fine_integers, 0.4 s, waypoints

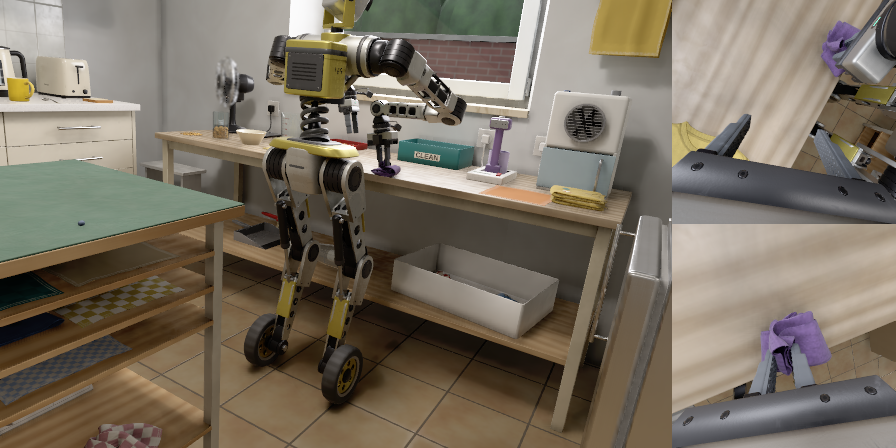R 308 -84 819, 1 -19 -98, -9 -98 19, 20. L 366 104 921, 0 -24 -97, -96 -26 6, 88. Base. Camera -1410 -961 1121, 82 51 -28, 55 -83 8
30809,-8419,81851,29453,-1331,219,2049,36579,10364,92108,23443,-17727,2219,8828,0,0,0

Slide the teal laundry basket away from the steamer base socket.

30847,-7431,81946,30350,-1363,64,2749,36578,10367,92111,23445,-17726,2220,8828,0,-1,0
